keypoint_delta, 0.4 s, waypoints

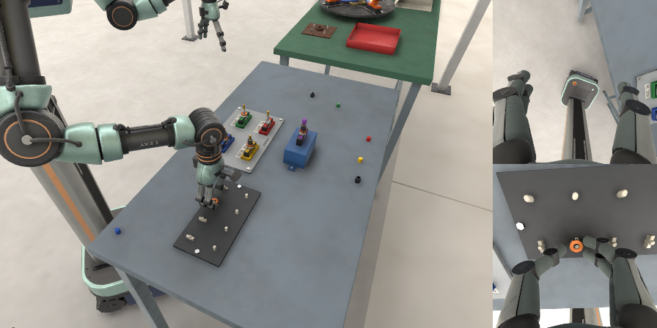R -90 659 540, 0 100 -1, -42 -1 -91, 25, tips 0 -22 145, 12 20 147, -12 20 147. L -134 518 1212, 0 100 0, 61 0 -79, 126, tips 0 75 145, 12 -74 147, -12 -74 147. Base. Camera 1512, 0 70 71, 100 0 0

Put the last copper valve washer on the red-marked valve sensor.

R500510498497499499502499507t500501500i500500500m500500500 L500500501500499497500501497 B500500500
